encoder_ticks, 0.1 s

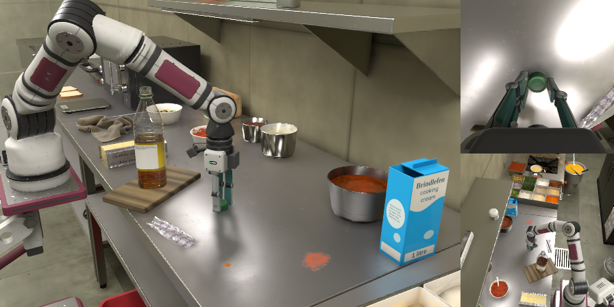R joints 77 48 47 100 136 -53 -141, 688 -379 22, -1 0 -100, -76 -65 1, 35. Torso joints 339. Camera 205 -1295 545, 46 81 -36, 87 -49 -1
2926,2596,2587,3183,3592,1447,446,35,339

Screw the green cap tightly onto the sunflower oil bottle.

2928,2592,2591,3182,3596,1443,444,20,339
